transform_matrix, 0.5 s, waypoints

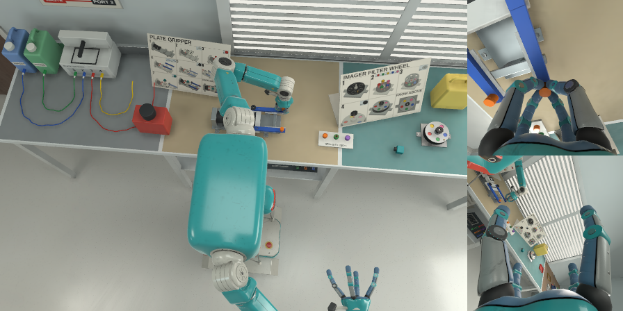R 419 -233 532, -10 99 -7, 92 12 36, 126, tips 0 -73 123, 72 0 123, 0 72 123, -72 0 123. L 185 543 87, 1 0 -100, -46 89 0, 11, tips 0 11 122, 12 0 122, 0 -13 123, -13 0 122. Base. Camera 129 -315 1814, -9 32 -94, 99 10 -6
right matrix: -0.371 0.923 -0.100 0.419 0.032 0.121 0.992 -0.233 0.928 0.365 -0.075 0.532; gripper: 0.126; thumb: 0.000 -0.073 0.123; index: 0.072 0.000 0.123; middle: 0.000 0.072 0.123; ring: -0.072 0.000 0.123
left matrix: -0.888 -0.460 0.005 0.185 -0.460 0.888 0.003 0.543 -0.006 0.000 -1.000 0.087; gripper: 0.011; thumb: 0.000 0.011 0.122; index: 0.012 0.000 0.122; middle: 0.000 -0.013 0.123; ring: -0.013 0.000 0.122
base: 0.000 0.000 0.000

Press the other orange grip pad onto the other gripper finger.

left matrix: -0.888 -0.461 0.005 0.186 -0.461 0.888 0.003 0.543 -0.006 0.001 -1.000 0.080; gripper: 0.000; thumb: 0.000 -0.010 0.108; index: -0.016 0.000 0.102; middle: 0.000 0.016 0.101; ring: 0.015 0.000 0.101
